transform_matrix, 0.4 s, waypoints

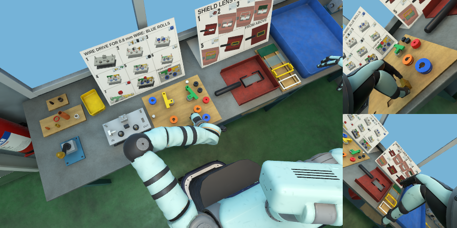R 321 -393 346, 0 0 -100, 100 0 0, 81, tips 13 -10 103, 18 89 104, 3 89 105. L 426 29 34, 0 0 -100, -100 -2 0, 16, tips 12 -20 104, 13 -59 105, 6 -37 62. Base. Camera 243 240 966, 28 -13 -95, -42 -91 0
right matrix: -0.002 1.000 0.000 0.321 1.000 0.002 0.000 -0.393 0.000 0.000 -1.000 0.346; gripper: 0.081; thumb: 0.013 -0.010 0.103; index: 0.018 0.089 0.104; middle: 0.003 0.089 0.105
left matrix: 0.019 -1.000 -0.003 0.426 -1.000 -0.019 0.000 0.029 0.000 0.003 -1.000 0.034; gripper: 0.016; thumb: 0.012 -0.020 0.104; index: 0.013 -0.059 0.105; middle: 0.006 -0.037 0.062
base: 0.000 0.000 0.000

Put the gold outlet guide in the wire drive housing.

right matrix: -0.002 1.000 0.000 0.320 1.000 0.002 0.000 -0.393 0.000 0.000 -1.000 0.347
left matrix: 0.018 -1.000 -0.002 0.425 -1.000 -0.018 -0.001 0.029 0.001 0.002 -1.000 0.033; gripper: 0.009; thumb: 0.012 -0.025 0.104; index: 0.013 -0.054 0.105; middle: 0.006 -0.037 0.061
